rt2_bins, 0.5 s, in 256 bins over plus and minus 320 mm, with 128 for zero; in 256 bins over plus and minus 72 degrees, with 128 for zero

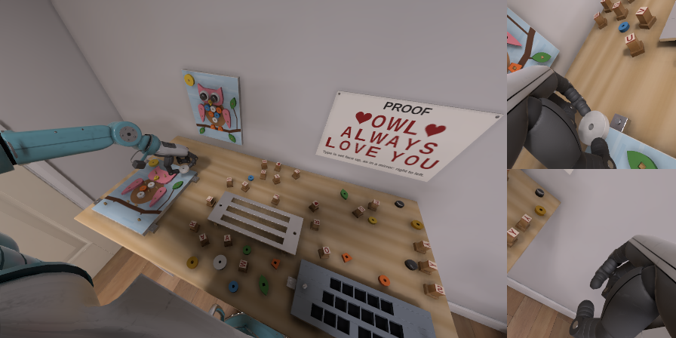R 330 -473 166, 0 0 -100, 99 -17 0, 9, tips 18 29 106, 18 64 108, 7 43 74. L 463 438 64, 0 -1 -100, -86 51 -1, 20, tips 17 -22 107, 17 -69 108, 6 -45 63. Base. Head 23 46. Camera 160 31 520, 64 27 -72, 39 -92 0

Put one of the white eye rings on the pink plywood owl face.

0 128 128 128 128 128 128 230 128 128 128 128 128 128 128 128 128 117 171 125 128 128 143 243 128 128 128 128 128 128 128 128 128 128 128 128 128 128
